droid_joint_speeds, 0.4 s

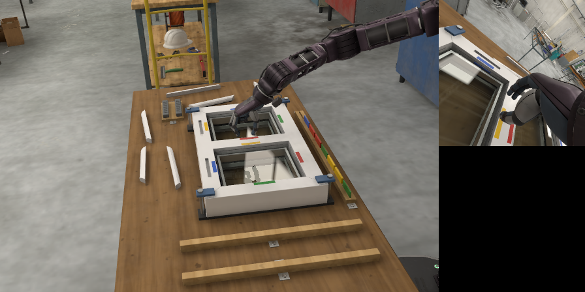R joints 70 13 -79 57 41 -59 52, 665 -32 969, 1 0 -100, 100 2 1, 33, tips 13 17 104, 20 62 105, 6 62 105, -8 34 55, -18 33 50. Torso joints 768. Base. Camera 629 1207 1675, 8 -85 -52, -100 -6 -5

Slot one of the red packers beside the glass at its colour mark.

[0.00, -0.03, 0.01, -0.08, 0.03, 0.04, -0.05, 0.59, 0.000, 0.000, 0.000, 0.000, 0.000, 0.000, 0.000, 0.000, 0.000, 0.000, 0.000, 0.000, 0.000, 0.000, 0.000, 0.000, -0.106, 0.033, -0.212]
